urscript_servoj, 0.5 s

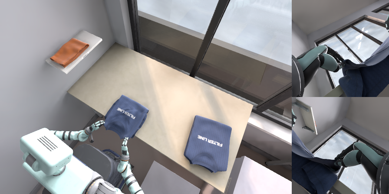R joints 8 48 -62 118 -92 -67 145, 368 -114 35, 89 37 -26, 24 11 97, 0, tips 12 31 106, 19 42 105, 3 43 106. L joints 2 44 -50 117 -107 -53 153, 374 113 34, 86 -45 -26, -23 12 -97, 0, tips 12 -38 102, 17 -48 105, 3 -45 103. Torso joints 204. Base. Camera 276 -386 1151, 37 26 -89, 52 -85 -3
servoj([0.1476, 0.8352, -1.0767, 2.0586, -1.6035, -1.1764, 2.5361]) # right
rq_move(255) # right
set_thumb([0.012, 0.031, 0.106]) # right
set_index([0.019, 0.042, 0.105]) # right
set_middle([0.003, 0.043, 0.106]) # right
servoj([0.0277, 0.7715, -0.8780, 2.0360, -1.8681, -0.9330, 2.6698]) # left
rq_move(255) # left
set_thumb([0.012, -0.038, 0.102]) # left
set_index([0.017, -0.048, 0.105]) # left
set_middle([0.003, -0.045, 0.103]) # left
set_torso([0.204])
set_base([0.000, 0.000, 0.0000])

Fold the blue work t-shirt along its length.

servoj([0.1345, 0.7962, -1.0828, 1.9972, -1.6349, -1.2254, 2.5759]) # right
set_thumb([0.015, 0.055, 0.097]) # right
set_index([0.016, 0.029, 0.100]) # right
set_middle([0.003, 0.036, 0.103]) # right
servoj([0.0345, 0.7594, -0.8983, 1.9831, -1.8987, -0.9852, 2.7253]) # left
set_thumb([0.014, -0.045, 0.099]) # left
set_index([0.017, -0.039, 0.101]) # left
set_middle([0.003, -0.044, 0.103]) # left
set_base([0.000, 0.000, -0.0001])
